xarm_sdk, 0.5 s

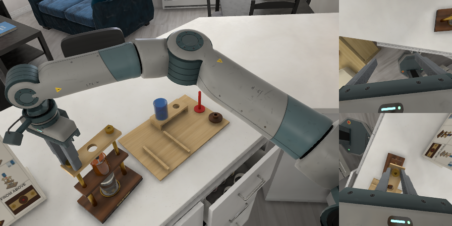R 706 -48 267, 0 0 -100, 99 10 0, 34. L 590 261 276, 0 0 -100, 0 -100 0, 128. Base. Camera 230 130 829, 43 -58 -70, -84 -54 -7
right.set_servo_cartesian([706.0, -48.4, 266.9, -180.0, 0.2, 95.9])
right.set_gripper_position(223)
left.set_servo_cartesian([589.7, 260.7, 275.8, 180.0, 0.1, 0.1])
left.set_gripper_position(850)
base.move(0.0, 0.0, 0.0)

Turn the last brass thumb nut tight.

right.set_servo_cartesian([706.1, -48.6, 267.2, -179.9, 0.1, 169.6])
left.set_servo_cartesian([589.6, 260.8, 275.8, 180.0, 0.1, 0.1])
base.move(-0.1, 0.0, 0.0)
